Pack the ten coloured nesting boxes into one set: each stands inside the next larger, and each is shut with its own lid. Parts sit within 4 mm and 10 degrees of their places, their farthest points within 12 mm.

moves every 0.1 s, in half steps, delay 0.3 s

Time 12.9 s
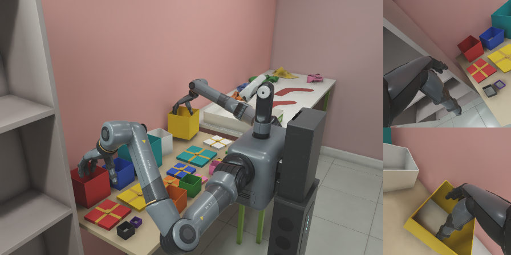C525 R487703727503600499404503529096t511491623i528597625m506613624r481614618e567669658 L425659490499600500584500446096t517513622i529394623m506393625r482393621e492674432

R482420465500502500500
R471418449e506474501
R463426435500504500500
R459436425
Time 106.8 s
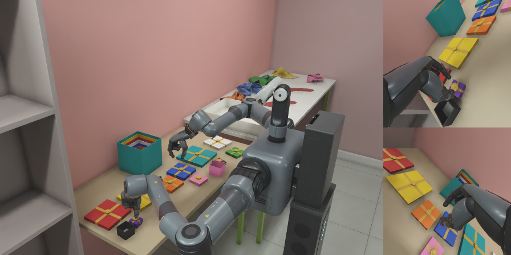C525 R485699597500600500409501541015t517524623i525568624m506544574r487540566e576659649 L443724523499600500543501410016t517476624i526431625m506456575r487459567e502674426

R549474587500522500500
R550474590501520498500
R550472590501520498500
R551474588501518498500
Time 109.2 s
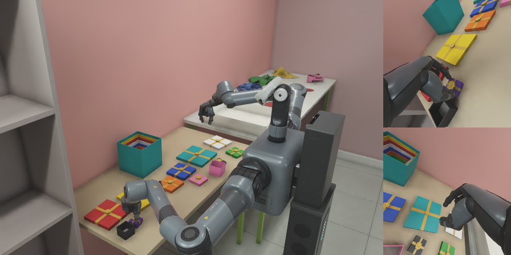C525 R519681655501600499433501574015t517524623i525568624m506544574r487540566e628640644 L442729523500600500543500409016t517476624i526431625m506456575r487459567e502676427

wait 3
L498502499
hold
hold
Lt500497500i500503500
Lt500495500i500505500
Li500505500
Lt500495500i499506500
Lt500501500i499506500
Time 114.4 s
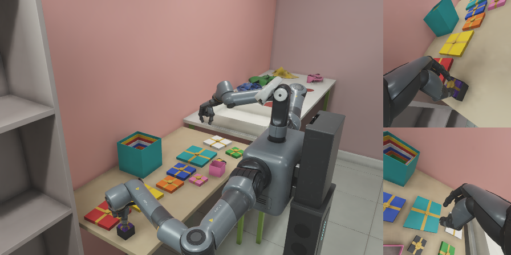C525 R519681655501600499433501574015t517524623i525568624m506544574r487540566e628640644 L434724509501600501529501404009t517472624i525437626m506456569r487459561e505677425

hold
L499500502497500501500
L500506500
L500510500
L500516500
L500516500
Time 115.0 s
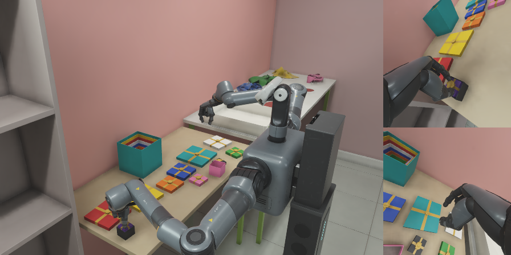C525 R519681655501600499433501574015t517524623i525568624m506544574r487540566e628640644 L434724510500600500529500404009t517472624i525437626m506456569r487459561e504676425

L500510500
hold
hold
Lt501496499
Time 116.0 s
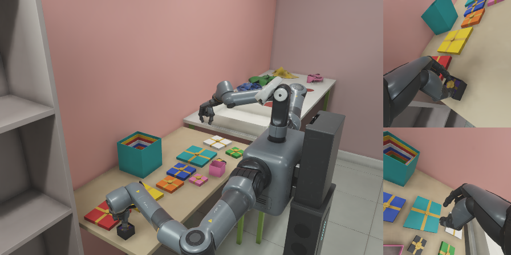C525 R519681655501600499433501574015t517524623i525568624m506544574r487540566e628640644 L434728510500600500529500404010t516473624i525436626m506456569r487459561e504678425

hold
hold
Lt500502500i500498500
hold
hold
Lt500503500i500497500
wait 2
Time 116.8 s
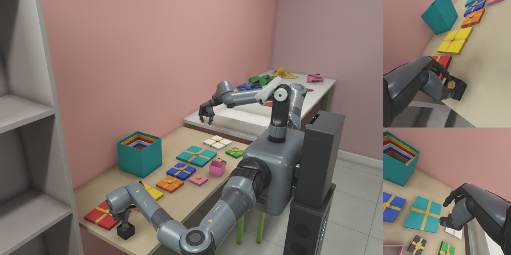C525 R519681655501600499433501574015t517524623i525568624m506544574r487540566e628640644 L434727510500600500529500404012t517474624i525435625m506456569r487459561e504678425

hold
L500494500t500499500i500501500m500500506r500500505
L500490500t501496499i500504499m500501504r500500503
L500484500m500500501r500500501
L500482500m500500497r500500498
L500488500t499501501i500497501m500500502r500500502
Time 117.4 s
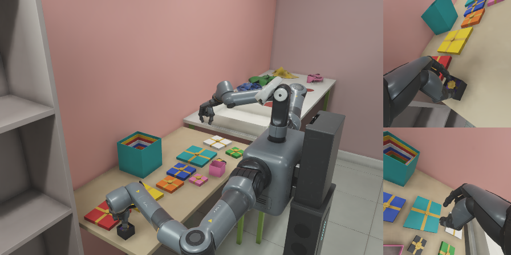C525 R519681655501600499433501574015t517524623i525568624m506544574r487540566e628640644 L434727510500600500529500404013t517475623i525435625m506456570r487459562e504677425

L500496500t500500501i500499500m500500503
Lt499501501i500497501m500500504
hold
R501500503 L502496501t500503500i501495500
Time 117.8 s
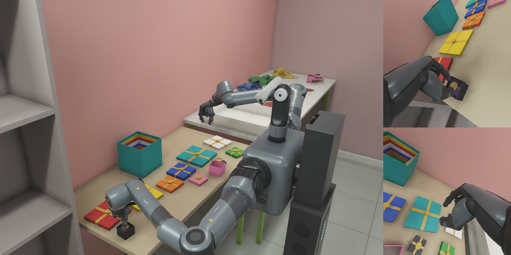C525 R520681655501600499433501574015t517524623i525568624m506544574r487540566e628640644 L434724510500600500529500404008t517471623i525438624m506456571r487460564e504676425

R498500515 L506482509t500504500i500495500
R493500533 L515470521t500504500
R489502552500504500500 L532464543
R486502564500508500500 L549468566
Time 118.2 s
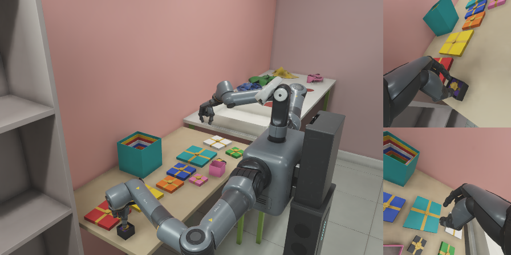C525 R519681655501600499433501574015t517524623i525568624m506544574r487540566e628640644 L435723510500600500529500404012t517473624i525434625m506456575r487459566e504676425

R486500564500510500500 L558476581
R487500558502512501500 L562482586e473484516
R491500544502510501500 L564488587
R494500529 L564492587
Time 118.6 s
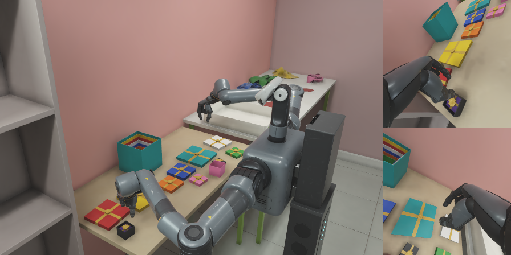C525 R517682667501600499436501576015t517524623i525568624m506544574r487540566e625641645 L443717520500600500529500404016t517476624i526431625m506456575r487459566e503674426

R497500517 L564494587503502499500
L564498587
R500500500 L564500587502502501500
R501498498500502500500 L565498588500502500500
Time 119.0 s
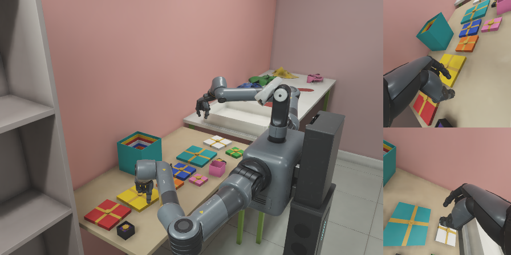C525 R515682675501600499440501580015t517524623i525568624m506544574r487540566e621644647 L456714539500600500529500404016t517476624i526431625m506456575r487459566e496673431

L565498588500504500500
L563500589
L564502587
L564500587502502501500
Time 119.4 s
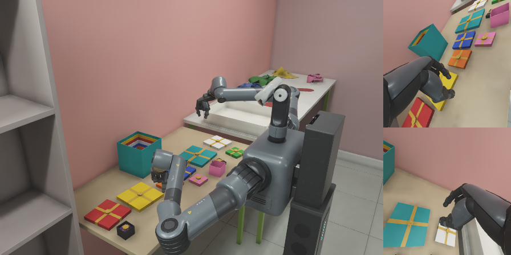C525 R515681676501600499440501580015t517524623i525568624m506544574r487540566e621644647 L470714557500600500528500404016t517476624i526431625m506456575r487459566e487682443

L564500587
L565500588500502500500
L565500588500502500500
L564500587
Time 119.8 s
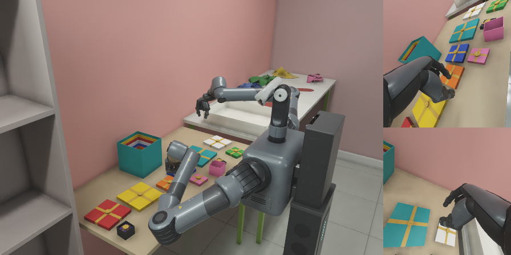C525 R515681676501600499440501580015t517524623i525568624m506544574r487540566e621644647 L484714576499600500526500403016t517476624i526431625m506456575r487459566e479691463

R500500500 L564500587503504499500
L564500587
L564500587
L564500587500502500500e518488599
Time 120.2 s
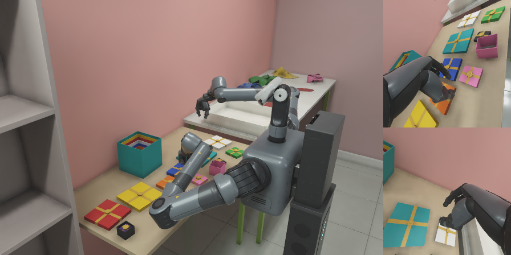C525 R515682676501600499440501580015t517524623i525568624m506544574r487540566e621644647 L498714594500600500525500403016t517476624i526431625m506456575r487459566e477695486

L564502587
L564504587502502501500
L564508587
L562512586
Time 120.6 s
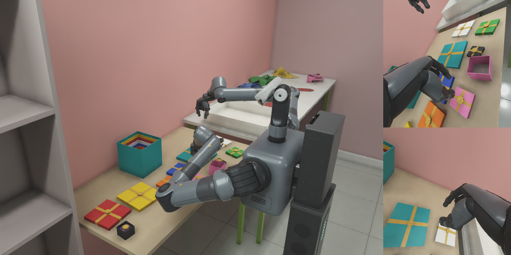C525 R515682676501600499440501580015t517524623i525568624m506544574r487540566e621644648 L512714613500600500523500403016t517476624i526431625m506456575r487459566e480695508

L560518585503502499500
L558526581
L549534568e548488556
L537538554e533480542
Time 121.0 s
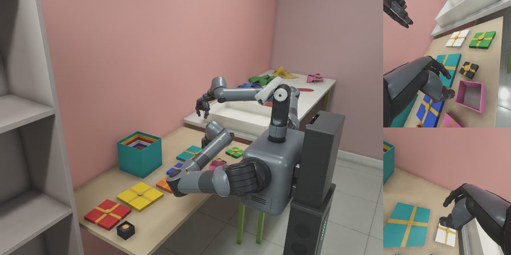C525 R515682676501600499440501580015t517524623i525568624m506544574r487540566e621644648 L526716632500600500522500403016t517476624i526431625m506456575r487459566e489692527

L520538532e514480523
L508532514e505492508
L500520504
hold
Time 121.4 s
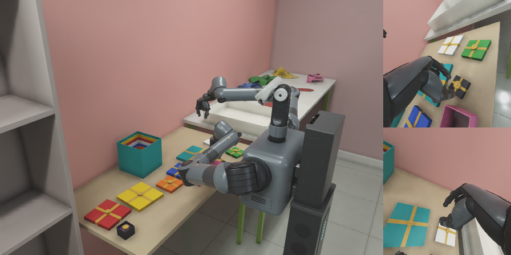C525 R515682676501600499440501580015t517524623i525568624m506544574r487540566e621644648 L537724645499600500522500402016t517476624i526431625m506456575r487459566e499689540

hold
hold
hold
hold
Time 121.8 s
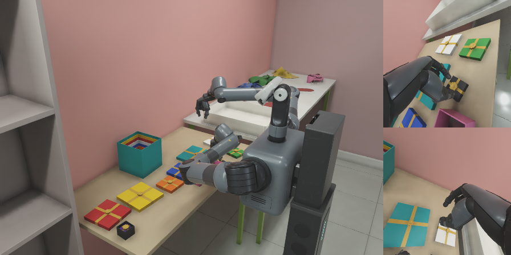C525 R515682676501600499440501580015t517524623i525568624m506544574r487540566e621644648 L537727646500600501522500402016t517476624i526431625m506456575r487459566e500688541

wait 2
L500506500500502500500
L500512500e495490504
R498498499 L500514500e494484506
L499512502500500500500e495486504
L500514500
L500514500
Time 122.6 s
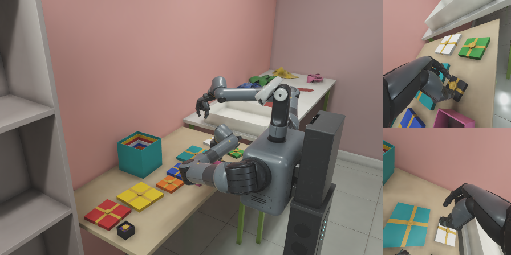C525 R515682676501600499440501580015t517524623i525568624m506544574r487540566e621644648 L537729646500600500521500402016t517476624i526431625m506456575r487459566e500687541

hold
hold
hold
Lt500494500i499505500
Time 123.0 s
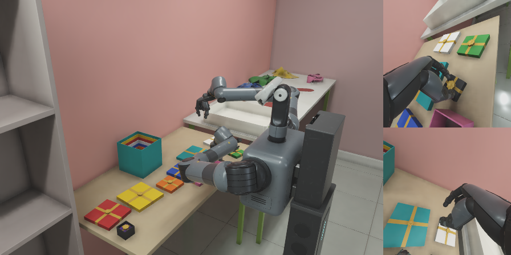C525 R515681676501600499440501580015t517524623i525568624m506544574r487540566e621644648 L537732647500600500521500402016t517476624i526431625m506456575r487459566e499686541

hold
Lt500494500i499505500
Lt500495500i499505500
Lt501498499i500503499m500500499
Lt501497499i500504499m500500497r500500498
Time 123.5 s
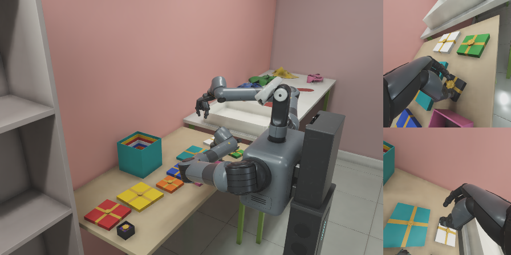C525 R515681676501600499440501580015t517524623i525568624m506544574r487540566e621644648 L537732647500600500521500402011t517473624i525434625m506456575r487459566e499686541

Lt501494499i500506499r500500497
Lm500500497
Lm500500497r500500497
hold
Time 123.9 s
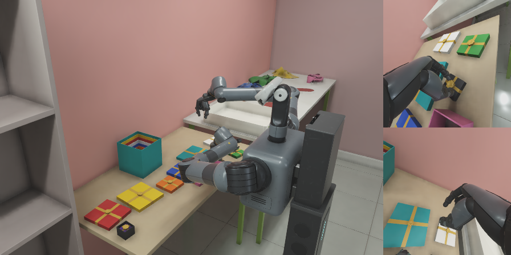C525 R515681676501600499440501580015t517524623i525568624m506544574r487540566e621644648 L537732647500600500521500402009t517472624i525436625m506456574r487459566e499686541

hold
L500494500
L500486500
L500476500
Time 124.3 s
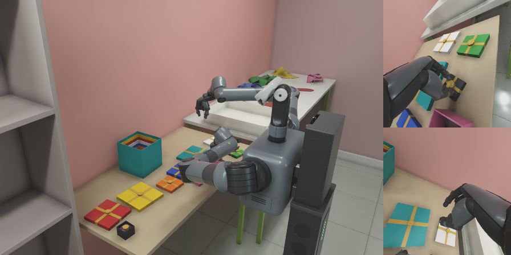C525 R515681676501600499440501580015t517524623i525568624m506544574r487540566e621644648 L537732647500600500521500402008t516471624i525436626m506456570r487459562e499686541

L500472500
L500478500
hold
hold
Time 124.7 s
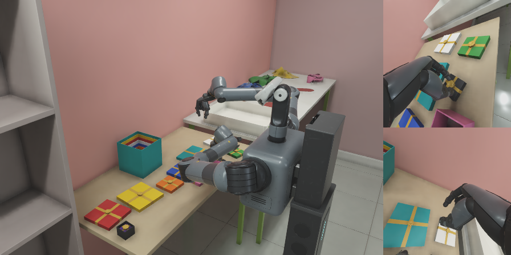C525 R515681676501600499440501580015t517524623i525568624m506544574r487540566e621644648 L537729646500600500521500402008t516471624i525436626m506456570r487459562e499685541

hold
L499480497
L494458494
L487436483500498500500
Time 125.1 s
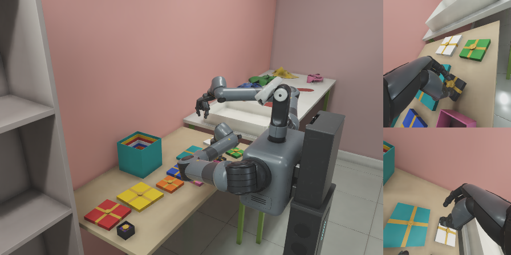C525 R515681676501600499440501580015t517524623i525568624m506544574r487540566e621644648 L537726647500600500521500402008t516471624i525436626m506456570r487459562e499684542

R501500498 L478422467e467470484
L464424449
L451436434498498499500
L444454423498496499500
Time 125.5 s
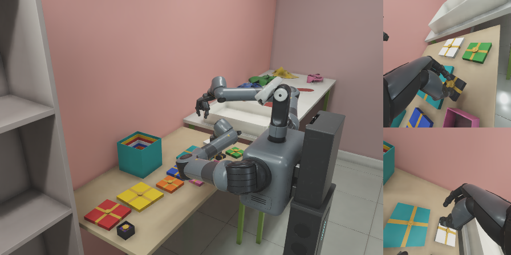C525 R515681676501600499440501580015t517524623i525568624m506544574r487540566e621644648 L536719645500600500521500402008t516471624i525436626m506456570r487459562e496682541

L440468418
L438482414497496501500
L436490413497496501500e455508413
L437496411498496499500e459506406
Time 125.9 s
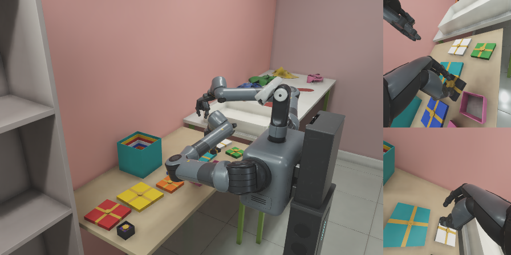C525 R515681676501600499440501580015t517524623i525568624m506544574r487540566e621644647 L526705632500600501523501403008t516471624i525436626m506456570r487459562e486679531

L437502411498496499500
L437506411498496499500
L436508413497496501500
L436508413497496501500
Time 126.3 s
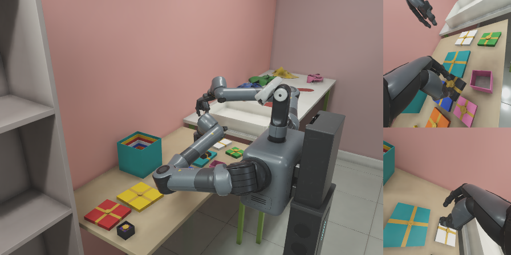C525 R515681676500600499440501580015t517524623i525568624m506544574r487540566e621644647 L513702614500600501526501403008t516471624i525436626m506456570r487459562e476681513

L436508413498496499500
L437508411500494500500
L437508411
L436508413497496501500
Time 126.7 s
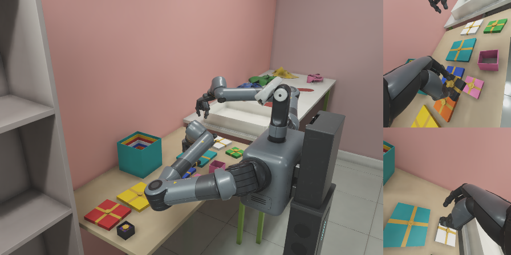C525 R515681676501600499440501580015t517524623i525568624m506544574r487540566e621644647 L499703595499600500528501404008t516471624i525436626m506456570r487459562e472683491

L436508413498496499500
L438508414500494500500
L438508414
L436508413498496499500e544448410
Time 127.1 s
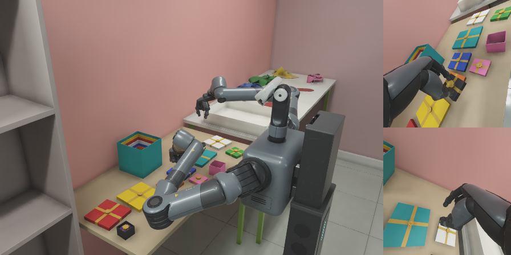C525 R515681675501600499440501580015t517524623i525568624m506544574r487540566e621644648 L485705577499600500532501405008t516471624i525436626m506456570r487459562e474681467

L438506414498496499500e550434413
L438506414499496502500
L438508414499496502500
L436510413498496499500
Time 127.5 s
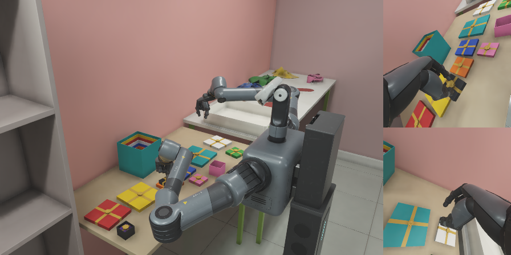C525 R515681675501600499440501580015t517524623i525568624m506544574r487540566e621644648 L472706559500600500534501406008t516471624i525436626m506456570r487459562e483673446

L437510411498496499500
L437512411500496500500
L438514414500496500500
L439516417499496502500
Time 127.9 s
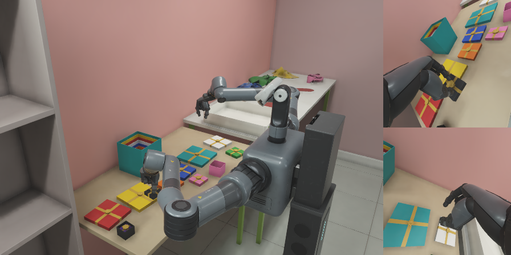C525 R515681675501600499440501580015t517524623i525568624m506544574r487540566e621644648 L458708540500600500537500407008t516471624i525436626m506456570r487459562e494656432

L439520420
L448526428
L459530441
L473530460500500500500
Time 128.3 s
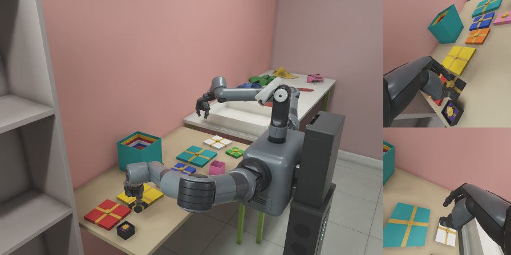C525 R515681676501600499440501580015t517524623i525568624m506544574r487540566e621644648 L445712523500600500539500408008t516471624i525436626m506456570r487459562e503634432

L486526477
L495516492
hold
hold
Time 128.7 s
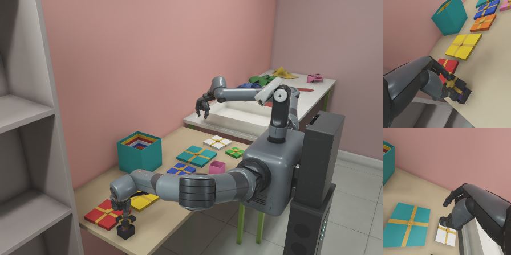C525 R515681675501600499440501580015t517524623i525568624m506544574r487540566e621644648 L435718510500600500539501408008t516471624i525436626m506456570r487459562e503635432

hold
L502506501498498499500
L503512502498498496500
L503512502
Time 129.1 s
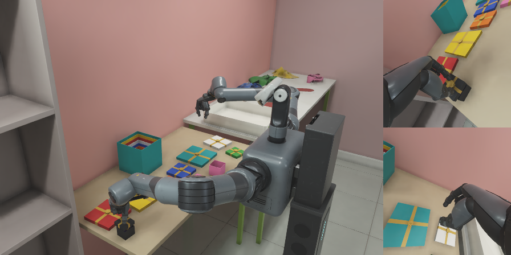C525 R515681676501600499440501580015t517524623i525568624m506544574r487540566e621644648 L435720510500600500539500408008t516471624i525436626m506456570r487459562e503636431

L502510501
L503514499
L502520501
L500520500
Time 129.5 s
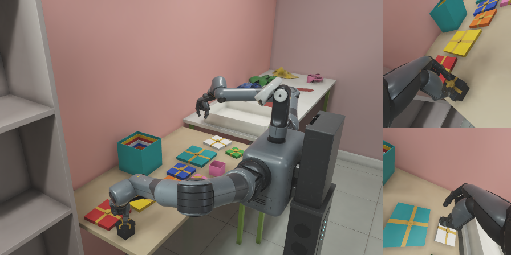C525 R515681676501600499440501580015t517524623i525568624m506544574r487540566e621644648 L435721510501600499540499408008t516471624i525436626m506456570r487459562e502638431

L498516499
L498510499
hold
hold
